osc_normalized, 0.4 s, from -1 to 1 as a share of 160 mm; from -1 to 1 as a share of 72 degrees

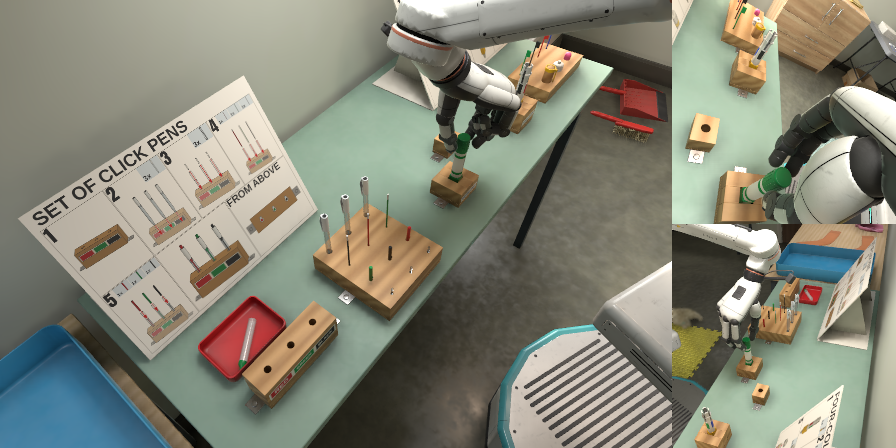R 544 240 144, 0 2 -100, -4 -100 -2, 28, tips 21 42 176, 34 91 178, 8 91 178, -14 57 94, -30 55 84. Camera 55 743 733, 57 -26 -78, -47 -88 -5

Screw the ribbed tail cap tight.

[-0.004, -0.005, -0.002, -0.003, -0.004, 0.616, 0.59, 0.000, 0.000, 0.000, 0.000, 0.000, 0.000, 0.000, 0.000, 0.000, 0.000, 0.000, 0.000, 0.000, 0.000, 0.000]
